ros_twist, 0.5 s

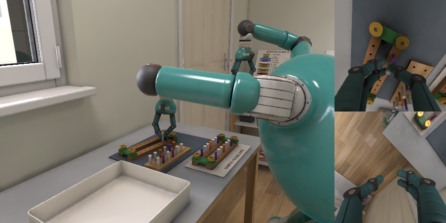R 348 -348 252, -1 0 -100, 68 74 -1, 29, tips 0 -24 145, 12 23 147, -12 23 147. L 544 48 61, 3 10 -99, -97 -22 -6, 3, tips 0 6 145, 12 -17 147, -12 -12 147. Base. Camera -55 900 445, 54 -80 -27, -83 -56 -2

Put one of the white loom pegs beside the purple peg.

right_twist: {linear: {x: 0.000, y: 0.000, z: 0.000}, angular: {x: 0.00, y: 0.00, z: 0.00}}
right_gripper: {position: 0.030}
right_thumb: {thumb_x: 0.000, thumb_y: 0.000, thumb_z: 0.000}
right_index: {index_x: 0.000, index_y: 0.000, index_z: 0.000}
right_middle: {middle_x: 0.000, middle_y: 0.000, middle_z: 0.000}
left_twist: {linear: {x: -0.001, y: 0.001, z: -0.010}, angular: {x: 0.00, y: 0.00, z: 0.00}}
left_gripper: {position: 0.000}
left_thumb: {thumb_x: 0.000, thumb_y: 0.000, thumb_z: 0.000}
left_index: {index_x: 0.000, index_y: 0.000, index_z: 0.000}
left_middle: {middle_x: 0.000, middle_y: 0.000, middle_z: 0.000}
cmd_vel: {linear: {x: 0.000, y: 0.000}, angular: {z: 0.000}}
